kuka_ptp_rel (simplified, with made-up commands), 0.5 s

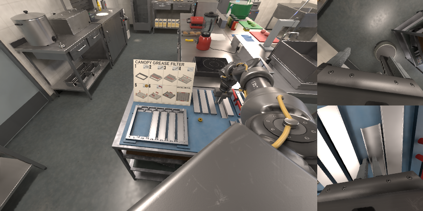R joints 72 63 -125 35 -48 33 -61, 387 -773 28, 0 0 -100, -66 -75 0, 14. L joints -28 125 23 116 -68 23 136, 418 475 325, 0 0 -100, 0 -100 0, 110. Torso joints 906. Base. Head -35 48. Camera 115 -45 700, 55 -38 -74, -57 -82 0

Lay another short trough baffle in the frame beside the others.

R: PTP_REL {A1 4.57, A2 2.40, A3 -0.10, A4 3.95, A5 -3.43, A6 -2.87, A7 -1.56}
R: GRIP(0.0)
L: PTP_REL {A1 0.14, A2 -0.13, A3 -0.08, A4 0.08, A5 -0.06, A6 -0.05, A7 -0.05}
